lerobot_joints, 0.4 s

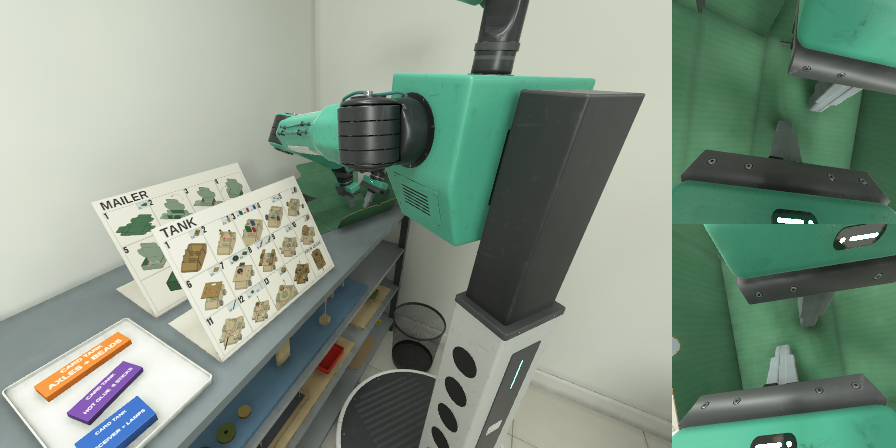R joints 78 30 -106 76 104 -53 -67, 648 -122 18, -3 36 -93, 97 25 6, 0. L joints 81 6 -114 63 102 -45 -24, 676 -66 17, 9 -33 -94, -97 -23 -1, 0. Torso joints 735. Base. Camera -410 548 547, 80 -40 -45, -43 -90 3
{"right_j1.pos": 77.7, "right_j2.pos": 30.4, "right_j3.pos": -105.9, "right_j4.pos": 76.2, "right_j5.pos": 103.6, "right_j6.pos": -53.0, "right_j7.pos": -66.5, "right_grip.pos": 0, "left_j1.pos": 81.3, "left_j2.pos": 6.0, "left_j3.pos": -114.2, "left_j4.pos": 63.0, "left_j5.pos": 101.6, "left_j6.pos": -44.8, "left_j7.pos": -23.6, "left_grip.pos": 0, "t1.pos": 735.1, "forward.pos": 0.0, "left.pos": 0.0, "turn_left.pos": 0.0}

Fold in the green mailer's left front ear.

{"right_j1.pos": 76.5, "right_j2.pos": 29.9, "right_j3.pos": -105.8, "right_j4.pos": 74.9, "right_j5.pos": 103.3, "right_j6.pos": -52.5, "right_j7.pos": -67.3, "right_grip.pos": 0, "left_j1.pos": 85.0, "left_j2.pos": 12.4, "left_j3.pos": -116.6, "left_j4.pos": 73.8, "left_j5.pos": 99.9, "left_j6.pos": -43.0, "left_j7.pos": -18.2, "left_grip.pos": 0, "t1.pos": 734.8, "forward.pos": 0.0, "left.pos": -0.1, "turn_left.pos": 0.0}
